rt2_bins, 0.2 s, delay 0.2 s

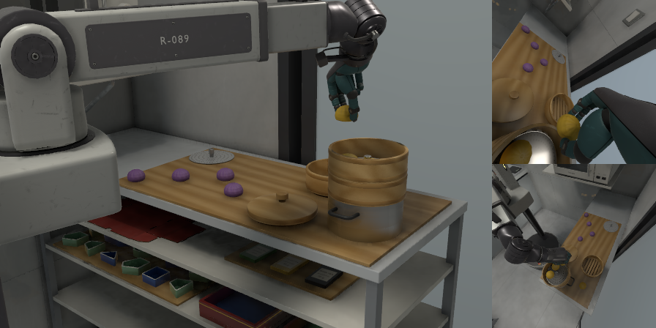R 691 -6 249, 21 -7 -98, 37 93 1, 36, tips 15 19 122, 24 69 123, 6 71 123, -8 31 76, -18 31 69. Base. Camera -195 -826 523, 57 76 -31, 79 -61 -2

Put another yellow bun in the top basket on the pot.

0 136 102 119 128 130 124 167 128 128 128 128 128 128 128 128 128 128 128 128 128 128 128 128 128 128
